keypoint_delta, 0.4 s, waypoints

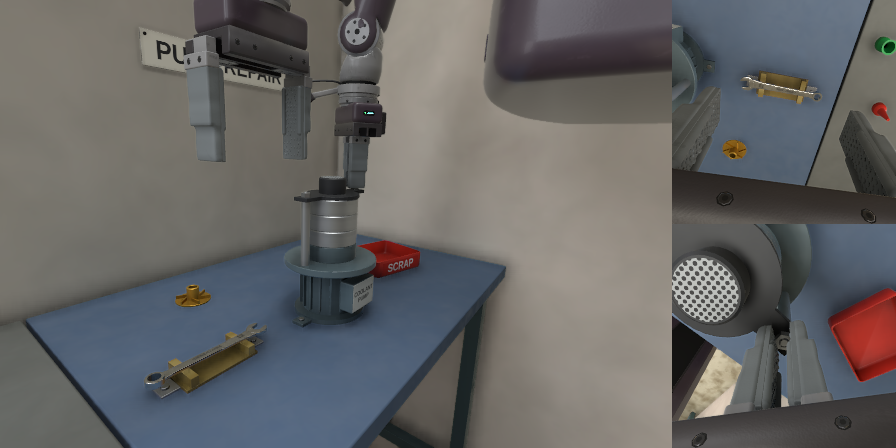R 33 61 596, -1 100 0, -31 0 95, 12. L -76 6 346, 1 100 0, -60 0 -80, 94. Base. Camera 276, 1 23 97, 100 -3 0

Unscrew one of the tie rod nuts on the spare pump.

R500501499515500520486499484 L500500500500500501500500501 B500500500
